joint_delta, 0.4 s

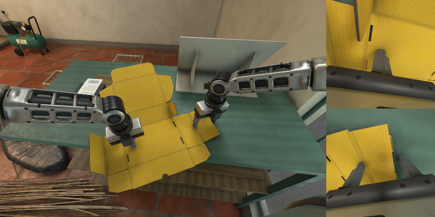R joints 84 52 -115 97 84 -59 41, 426 -260 838, 0 5 -100, 11 -99 -5, 80. L joints 84 21 -116 99 78 -58 88, 391 43 836, 2 -10 -99, 11 -99 10, 0. Torso joints 460. Base. Head -12 49. Camera 115 -16 1331, 65 -14 -75, -21 -98 0

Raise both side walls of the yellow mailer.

R507485509521494485536500 L493498497492500505495500 T499 B500500500
